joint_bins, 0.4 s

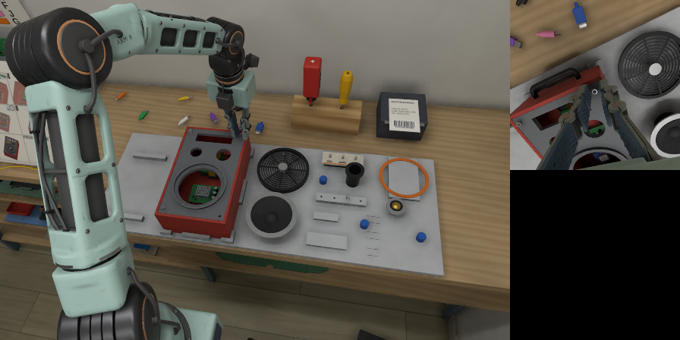R joints -18 41 -33 93 26 54 -13, 562 -50 123, 0 0 -100, -19 -98 0, 17. Torso joints 397. Base. Camera -47 -259 862, 55 17 -82, 17 -98 -9

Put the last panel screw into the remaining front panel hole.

127 123 126 127 125 134 130 31 128 128 128 128
